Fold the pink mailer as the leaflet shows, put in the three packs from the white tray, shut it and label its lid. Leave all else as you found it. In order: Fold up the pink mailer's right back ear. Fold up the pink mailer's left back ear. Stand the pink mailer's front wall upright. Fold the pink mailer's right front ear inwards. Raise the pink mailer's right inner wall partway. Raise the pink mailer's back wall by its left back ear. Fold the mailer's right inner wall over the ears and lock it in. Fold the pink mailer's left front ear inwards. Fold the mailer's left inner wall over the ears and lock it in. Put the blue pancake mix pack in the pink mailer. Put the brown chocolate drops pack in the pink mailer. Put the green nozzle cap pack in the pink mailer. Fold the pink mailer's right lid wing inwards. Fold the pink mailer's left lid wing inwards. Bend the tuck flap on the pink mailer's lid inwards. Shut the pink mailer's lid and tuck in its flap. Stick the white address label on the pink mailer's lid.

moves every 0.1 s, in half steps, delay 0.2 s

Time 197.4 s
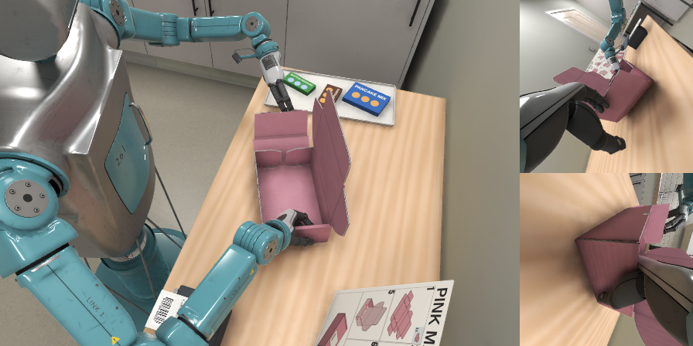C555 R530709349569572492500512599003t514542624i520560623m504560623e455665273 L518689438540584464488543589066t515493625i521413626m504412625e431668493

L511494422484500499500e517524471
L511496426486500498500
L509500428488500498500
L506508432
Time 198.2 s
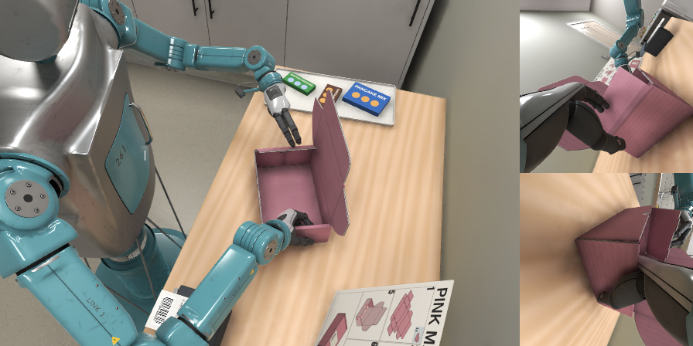C555 R530709349569572492500512599003t514542624i520560623m504560623e455665273 L521690409541579454489555583065t515494625i520414626m504412625e438677480

L503516480i501498499
hold
Li501499500
hold
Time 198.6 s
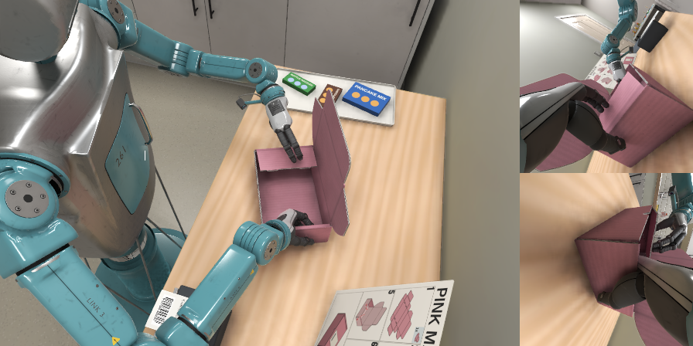C555 R530709349569572492500512599003t514542624i520560623m504560623e455665273 L521694404540581458488550586066t515494625i521412625m504412625e440678477

L502502498504500500500t500499500i500505501m500503500
L502506494516502503500t500497500i500507501m500505500
L502508490530502505500m500505500
L504514492538500505500t500497500i500505500m500505500
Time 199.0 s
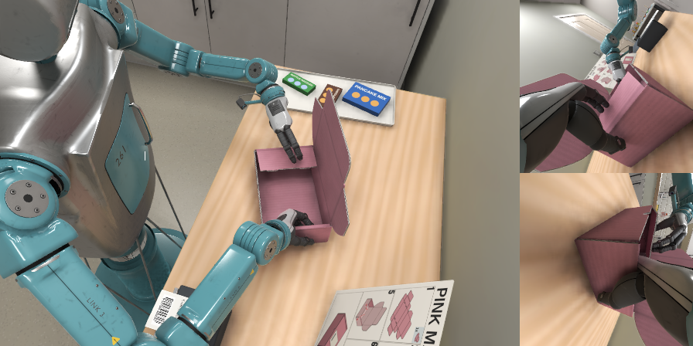C555 R530709349569572492500512599003t514542624i520560623m504560623e455665273 L521694403540583461488547588064t515493625i521414625m504415625e441677478

L504518496538500505500t500497500i500505500m500505500
L504526498536500505500t500497500i500505500m500505500
L506530500534500505500t500497500i500505500m500505500
L506528500530500503500t500496500i499500500m500505500
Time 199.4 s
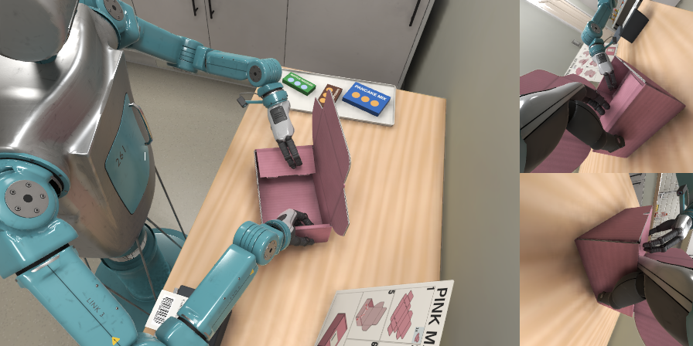C555 R530709349569572492500512599003t514542624i520560623m504560623e455665273 L521698403536592485487521597055t515489625i521418625m504421625e449673476

L504524500526500503500t500496500i500499500m500505500
L502522502522500501500t500496500m500499500
L502522504520500499500t500496500
L502522504516500497500t500495500m500498500
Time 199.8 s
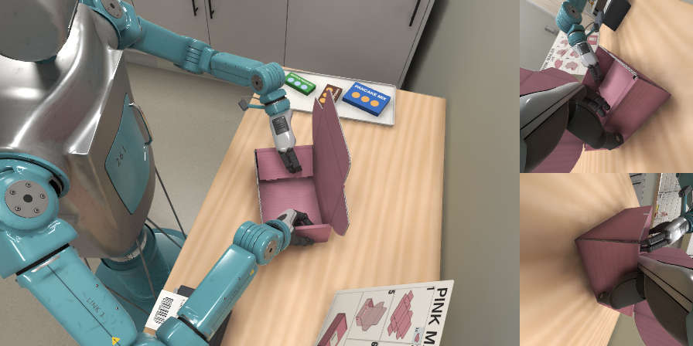C555 R530709349569572492500512599003t514542624i520560623m504560623e455665273 L522703404535594503487502599048t515485625i521419625m504425625e454672473

L502518504512500496500t500495500
L502518506508500494500t500495500
L502520506504500494500t500495500
L504522508498500496500t500495500
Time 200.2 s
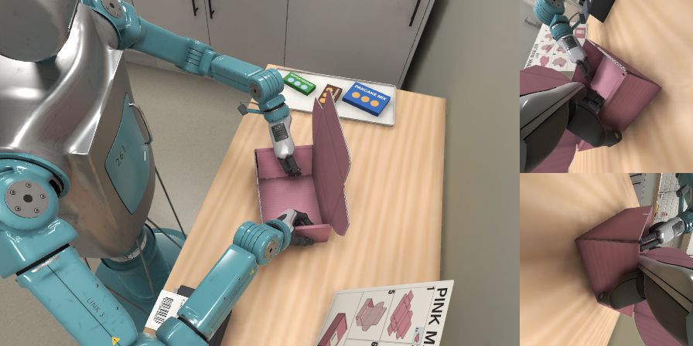C555 R530709349569572492500512599003t514542624i520560623m504560623e455665273 L522706405538592511487493599044t515480625i521418625m504423625e454673473

L506520510494500498500t500496500
L506512510486500498500t500496500
L504502506480500497500t500495500
L502500504484500497500m500500501
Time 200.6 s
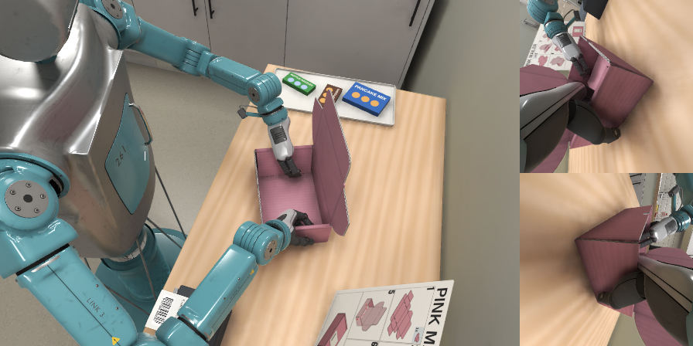C555 R530709349569572492500512599003t514542624i520560623m504560623e455665273 L523710406540591507487498599039t515475625i521418625m504422625e451674474

Lt500495500m500501500
Lt500496500m500501500
Lt500496499
Lt500495498i500505500m500504499
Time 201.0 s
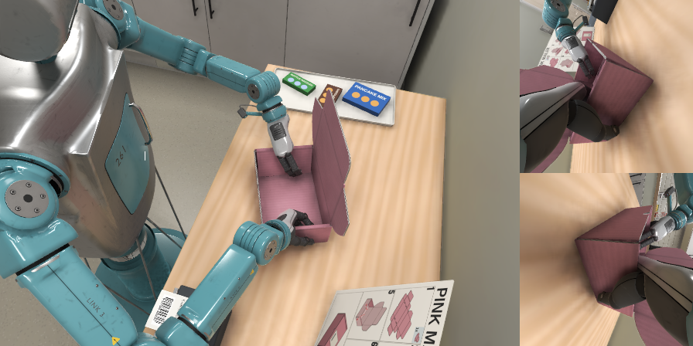C555 R530709349569572492500512599003t514542624i520560623m504560623e455665273 L523710407541591500487506599035t516470625i521418625m504421626e449674476

L502500502496500500500t501483494i499513499m500508498
L502498502486500500500t503472488i499521497m500512497
L500498500484500499500t503470487i499519496m500511497
L500498498490500500500t504471487i500517496m500510498
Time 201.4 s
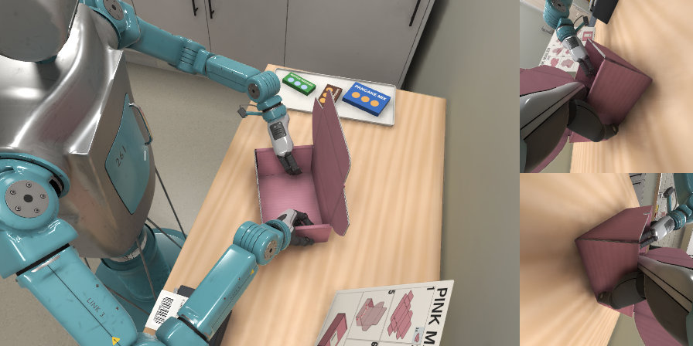C555 R530709349569572492500512599003t514542624i520560623m504560623e454665273 L523710407542591497487509599024t515465623i521426625m504426624e447674477

hold
hold
Li499512497
hold
